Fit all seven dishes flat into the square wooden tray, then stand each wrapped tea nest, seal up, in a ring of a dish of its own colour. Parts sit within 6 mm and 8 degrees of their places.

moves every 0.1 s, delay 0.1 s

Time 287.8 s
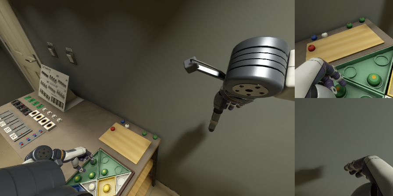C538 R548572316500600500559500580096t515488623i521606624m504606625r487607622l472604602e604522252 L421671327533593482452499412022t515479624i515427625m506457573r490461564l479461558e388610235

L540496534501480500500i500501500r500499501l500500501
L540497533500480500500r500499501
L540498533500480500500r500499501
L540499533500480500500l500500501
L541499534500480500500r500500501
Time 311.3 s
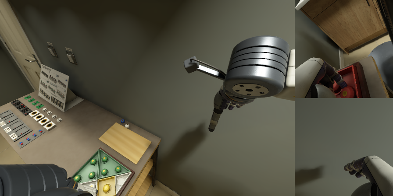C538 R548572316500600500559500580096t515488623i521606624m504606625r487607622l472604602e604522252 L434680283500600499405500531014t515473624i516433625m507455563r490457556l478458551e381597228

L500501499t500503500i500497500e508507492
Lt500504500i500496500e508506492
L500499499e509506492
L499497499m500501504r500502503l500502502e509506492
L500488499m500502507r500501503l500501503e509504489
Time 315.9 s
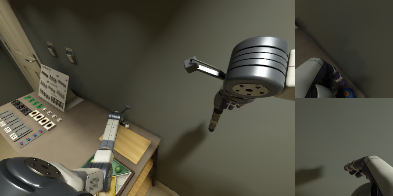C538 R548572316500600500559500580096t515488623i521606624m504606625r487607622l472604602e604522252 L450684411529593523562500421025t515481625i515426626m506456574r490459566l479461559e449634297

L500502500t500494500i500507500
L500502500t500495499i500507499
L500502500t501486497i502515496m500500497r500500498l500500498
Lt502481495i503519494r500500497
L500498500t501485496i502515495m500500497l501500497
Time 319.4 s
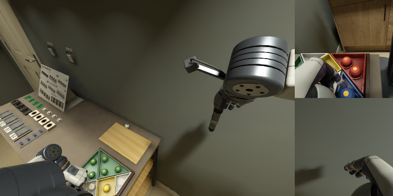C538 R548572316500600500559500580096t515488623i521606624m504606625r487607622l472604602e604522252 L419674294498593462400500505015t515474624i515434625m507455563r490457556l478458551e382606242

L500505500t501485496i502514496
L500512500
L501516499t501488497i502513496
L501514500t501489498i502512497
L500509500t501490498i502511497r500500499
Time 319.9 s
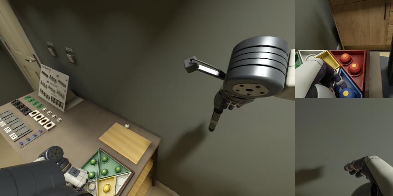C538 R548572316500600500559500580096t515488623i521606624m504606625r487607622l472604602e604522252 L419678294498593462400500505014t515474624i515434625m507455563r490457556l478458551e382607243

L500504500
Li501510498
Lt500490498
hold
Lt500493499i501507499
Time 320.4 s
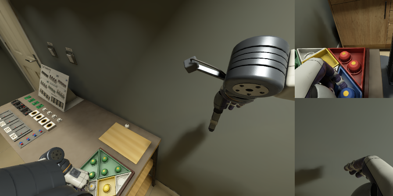C538 R548572316500600500559500580096t515488623i521606624m504606625r487607622l472604602e604522252 L419680294498593462400500505015t515474624i515434626m507455563r490457556l478458551e383608243

L500501500t500498500i500502500
Lt500501500i500499500
L500499500t500503500i500497500
L500495500t500505500i500495500
L500487500
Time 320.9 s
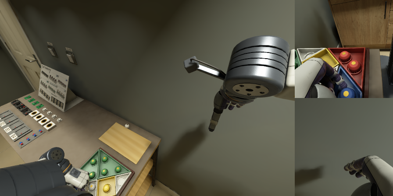C538 R548572316500600500559500580096t515488623i521606624m504606625r487607622l472604602e604522252 L419680294498593462400500505019t515477625i515431626m507455563r490457556l478458551e383608243

L501481502500499500500t500502500m500501504r500502504l501502502
L504483512501493500500m500501506r500501504l500501503
L508488524501485500500t500499500m500500506r500502507l501502506
L513491538501476500500m500500506l500501504
L516492547501471500500m500500502r500500503
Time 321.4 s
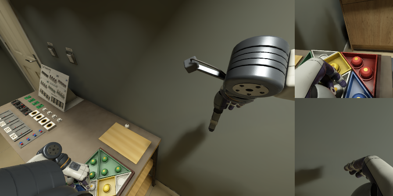C538 R548572316500600500559500580096t515488623i521606624m504606625r487607622l472604602e604522252 L422672301503593463400500491022t515479625i515428626m507456569r490459562l479460556e383607243

L517493551502469500500m500500502r500500502l500500502
L518494551502468501500m499500502r500500502
L518495550502468501500m499501503
L518496551502468501500m500500502r500500502l501500501
L518498551502469501500
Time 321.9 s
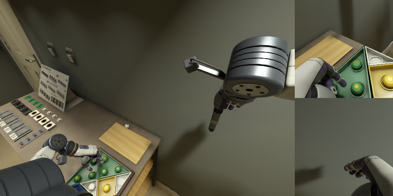C538 R548572316500600500559500580096t515488623i521606624m504606625r487607622l472604602e604522252 L431669326520594472420500441022t515479625i515428626m506457573r490459565l478461558e389616247

L518499550502469502500m500500501e523522512
L519500550502468502500e527524514
L519500551502468502500e531525517
L520500551502468502500e535525521
L520500551501468502500e542525524
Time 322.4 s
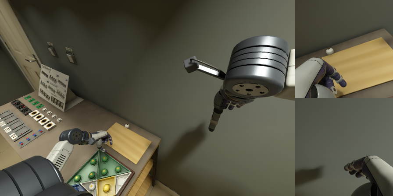C538 R548572316500600500559500580096t515488623i521606624m504606625r487607622l472604602e604522252 L441669352529595488462500407022t515479625i515428626m506457574r490459566l479461559e401627255

L520502550501468502500e548525527
L520503551501468503500e555523531
L520506551500468503500
L520507551500468503500e556511538
L521511551500467503500e549504541
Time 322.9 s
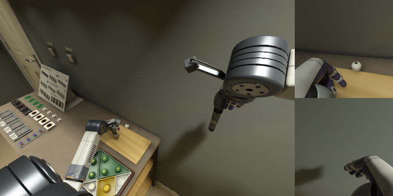C538 R548572316500600500559500580096t515488623i521606624m504606625r487607622l472604602e604522252 L451670378529596504516499401021t515479625i515428626m506457574r490459566l479461559e425638269

L520513549500468503500e540497543
L518513542500474503500e531493540
L514511532500480502500e519491533
L508507518500488502500e509494520
hold
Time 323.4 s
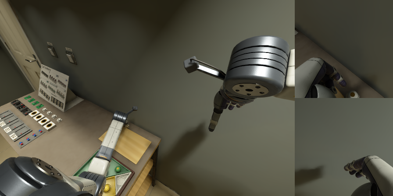C538 R548572316500600500559500580096t515488623i521606624m504606625r487607622l472604602e604522252 L459676399522596515558500418021t515479625i515428626m506457574r490459566l479461559e443637289

hold
L499500499
hold
hold
hold
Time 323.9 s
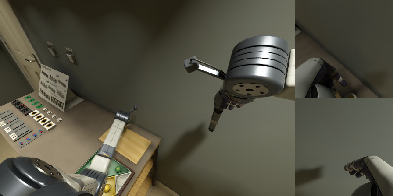C538 R548572316500600500559500580096t515488623i521606624m504606625r487607622l472604602e604522252 L459676400521597516559500419021t515479625i515428626m506457574r490459566l479461559e444636291

L500501500
hold
hold
hold
L498503499t500503500i500498500
L497505498
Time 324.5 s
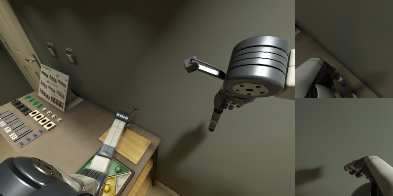C538 R548572316500600500559500580096t515488623i521606624m504606625r487607622l472604602e604522252 L459677400521597516559500419021t515479625i515428626m506457574r490459566l479461559e444636291

L497510498
L499512499
L500512500
L500509500
hold
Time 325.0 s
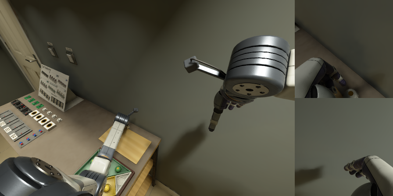C538 R548572316500600500559500580096t515488623i521606624m504606625r487607622l472604602e604522252 L458681399521597515559500419025t515481625i515426626m506457574r490459566l479461559e444637290

L500502500
hold
hold
L500500500
hold
hold
L501499500
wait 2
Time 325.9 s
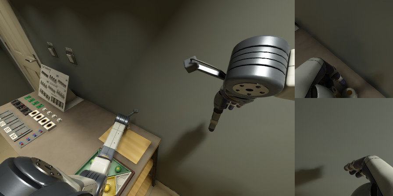C538 R548572316500600500559500580096t515488623i521606624m504606625r487607622l472604602e604522252 L458682399521597516559500419025t515481625i515426626m506457574r490459566l479461559e444637290

hold
L500501500t500493500i500508500
hold
L500502500t500494500i500506499
Lt500496499i500506498
L500502500i500501499
Li500502499
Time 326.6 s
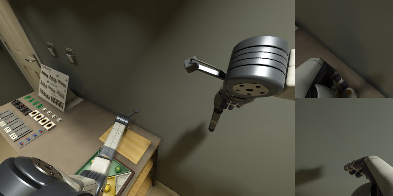C538 R548572316500600500559500580096t515488623i521606624m504606625r487607622l472604602e604522252 L459683399521597516559500419015t515475625i515433625m506457574r490459566l479461559e444637290

L500497500t501490498i502509498m500500498r500500498l500500499
L500492500t502481495i503519494m500500497r500500497l500500497
L499482500t503471490i505529489m500500497r500500497
L499476499500501499500i504527489m500500497r500500497l501500497
L500479494500509499500t502476492i504523492m500500497r500500497
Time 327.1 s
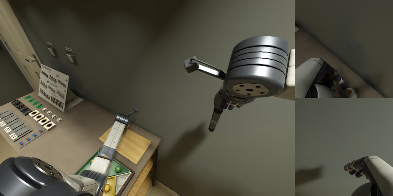C538 R548572316500600500559500580096t515488623i521606624m504606625r487607622l472604602e604522252 L459680399521597515559500419011t515472624i515436625m506457572r490459564l479461557e444637290

L500487488500517499500t501482495i502516495m500500497r500500497l501499498
L500492482500527500500t502487497i500512497m500500497r500500497l500500498
L500492478500533499500t502491498i501508498m500500497l500500498
L500493476500536499500t501494498i501506498m500500497r500499497l500500498
L501494475500537498500t500495499i500505499l500499499
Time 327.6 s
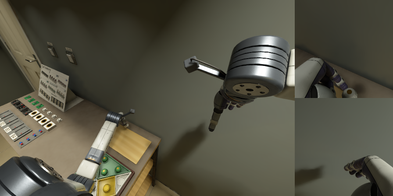C538 R548572316500600500559500580096t515488623i521606624m504606625r487607622l472604602e604522252 L459672392525596508530500404012t515472624i515436625m506456567r490460559l479460553e430636286

L502495476500537498500t500497499i500503499m500499499r500498499
L501495476500536498500t500498500m500499501r500499501l500500501
L501496476500536498500i500502500m500500503r500500503l500500502
L501497476499537498500t500498500m500500504r500501503l500501503
L501498476499537498500t500498500i500501500m500500504r500501503l500501503
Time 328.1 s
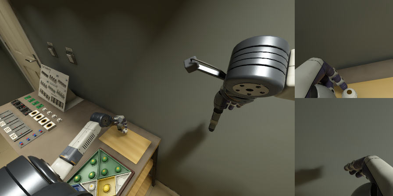C538 R548572316500600500559500580096t515488623i521606624m504606625r487607622l472604602e604522252 L460670379527596491468500405014t515474624i515435625m506456566r490458559l479460553e407627285

L502498476499537498500t500499500m500500503r500501502
L503499476499537499500m500500502r500500502l501500502
L503499476498537499500m500500502
L503500476498537499500r500500502
L502500476498536499500t500499500l500500501
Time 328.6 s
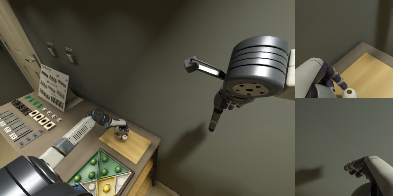C538 R548572316500600500559500580096t515488623i521606624m504606625r487607622l472604602e604522252 L460669366517595475417500443014t515474625i515434626m507456571r490459563l479461557e400619292

L503500475498536499500m500500501
L503500475498536500500
L503500475499537500500
L503500475499537500500
L503500475498536500500
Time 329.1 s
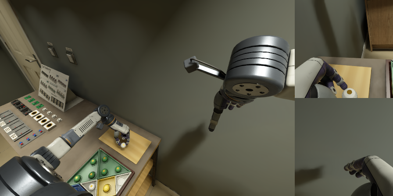C538 R548572316500600500559500580096t515488623i521606624m504606625r487607622l472604602e604522252 L461669353499595468400500503014t515474625i515434626m507457572r490459564l479461558e402616301

L503500474498536501500
L503500474498536501500m500500501
L504501474499536501500e507492516
L504501474499536501500e503485520
L503501473499536501500e501481522
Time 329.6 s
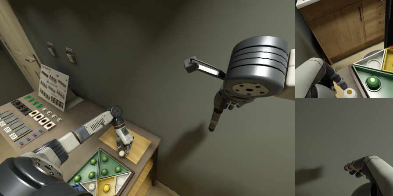C538 R548572316500600500559500580096t515488623i521606624m504606625r487607622l472604602e604522252 L462669341479594473421500562014t515474625i515434626m507457573r490459564l479461558e407614308

L502502472499536501500e504483520
L502502473499536501500t500499499e507487518
L503502473499536501500e510488518
L503503472499536501500e511488518
L502504472500535501500e513487519
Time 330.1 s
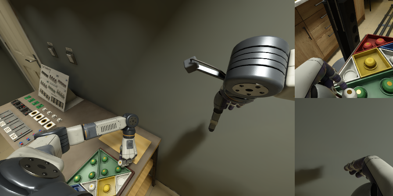C538 R548572316500600500559500580096t515488623i521606624m504606625r487607622l472604602e604522252 L462670328465593491474500597014t515474624i515434626m507457573r490459564l479461558e410606318

L501504472500535502500e515491516
L501505472500536502500t500498500i500503499m500500499e518493515
L501505473500535501500t500497500i501504499r500500499l500500499e521494515
L501505477500529501500t500496500m500500498e519494513
L501503482500522501500t500495499m500500498r499500498l500500498e516496510
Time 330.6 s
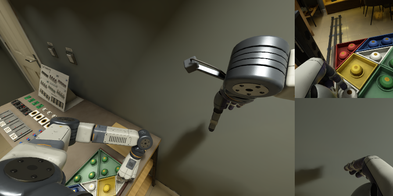C538 R548572316500600500559500580096t515488623i521606624m504606625r487607622l472604602e604522252 L463672315464592515536499593014t515474624i515435625m507457572r490459564l479461558e418601326

L501502490500513500500t500496499m500500498e511498506
L500501497t500497499
L499500500499500500500t500498500
L499500500i500502500m499500501l501500501
Lr500500501
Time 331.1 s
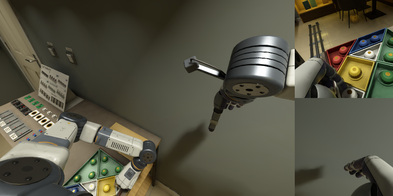C538 R548572316500600500559500580096t515488623i521606624m504606625r487607622l472604602e604522252 L463673310468592522555499584013t515474624i515435625m507457570r490459562l478461556e422600329

L500501499t501498500i500501500m500500502
L499502498r500500501l500500501
L499506498r500500501
L499512499l500500501
L500514499t500499499m500500501r500500501
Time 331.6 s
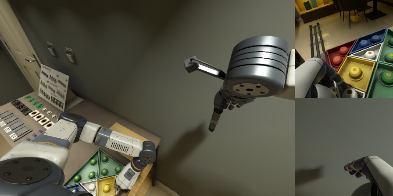C538 R548572316500600500559500580096t515488623i521606624m504606625r487607622l472604602e604522252 L463674310468592521554500584013t515474625i515434626m507457572r490459563l478461557e422600328

L500512500
L500507500
hold
hold
L500501500
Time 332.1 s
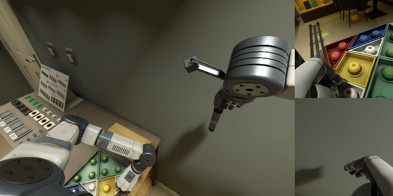C538 R548572316500600500559500580096t515488623i521606624m504606625r487607622l472604602e604522252 L463679310467592521554500584014t515474624i515435626m507457572r490459564l478461558e423602328

Lt500498500
Lt500499500
L500501500i500501500
Lt500501500i500499500
L501501499t500503500i500497500
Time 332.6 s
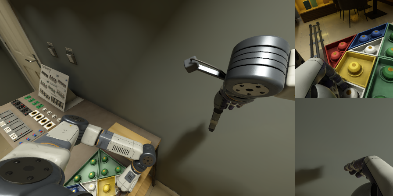C538 R548572316500600500559500580096t515488623i521606624m504606625r487607622l472604602e604522252 L463679310467592521554500584014t515475624i515435626m507457572r490459564l478461558e423603328

L502501499t500504500i500495500
L502500499i500496500
L502497499t500500499i500497500
L501488499t500499500i500498500
L501480499i500498500
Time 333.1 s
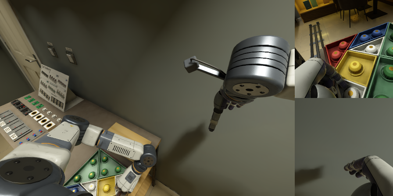C538 R548572316500600500559500580096t515488623i521606624m504606625r487607622l472604602e604522252 L463679309467592521554500584020t515478624i516430626m507457573r490459564l478461558e424603327

L500475500m500500501r500500501l500500501e497485508
L500475501e500482511
L500484501r500500501e501487508
L500494500m500500501l501500501
hold
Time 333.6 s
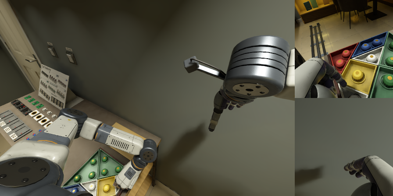C538 R548572316500600500559500580096t515488623i521606624m504606625r487607622l472604602e604522252 L464669309468592521554499584020t515477624i516428626m507457573r490459565l478461559e423597331

Lr500500501
hold
L503493495t500512500i500489500e504496503
L508481486t500518500i500482500e509491508
L515473475e518489512
L519473466e526492512
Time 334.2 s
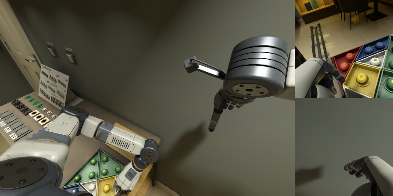C538 R548572316500600500559500580096t515488623i521606624m504606625r487607622l472604602e604522252 L466664305468592521554500584040t515491625i515415626m507457574r490459566l479461560e424595332

L519477465e529495510
L516480470e528494509
L511485480e520496506
L505492491e510497503
Le502500500
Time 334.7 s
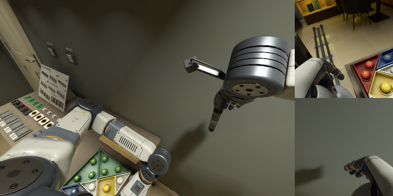C538 R548572316500600500559500580096t515488623i521606624m504606625r487607622l472604602e604522252 L473654292468592522554499584047t515496624i516411626m507457574r490459566l479461560e436592337

hold
hold
hold
hold
hold
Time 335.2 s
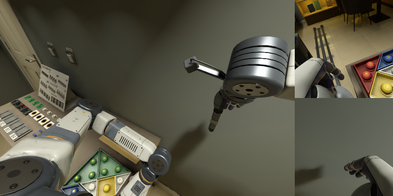C538 R548572316500600500559500580096t515488623i521606624m504606625r487607622l472604602e604522252 L473654291468592521554500584047t515496624i516411626m507457574r490459566l479461560e437592337

hold
hold
hold
hold
